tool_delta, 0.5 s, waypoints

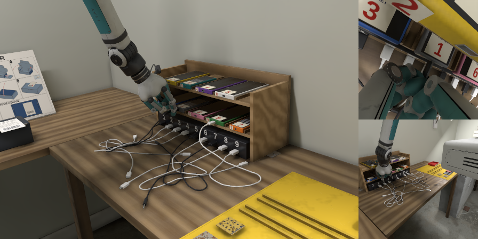R -54 375 1110, 51 84 16, 28 1 -96, 3, tips 0 -2 139, -21 7 90, 1 11 146, 15 1 113, 8 -6 116. Base. Camera 459, -2 34 94, 100 7 0

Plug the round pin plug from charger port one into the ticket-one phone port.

R498502498503499502504t500513490i501500504m494482489r497488488l506511487 B500500500
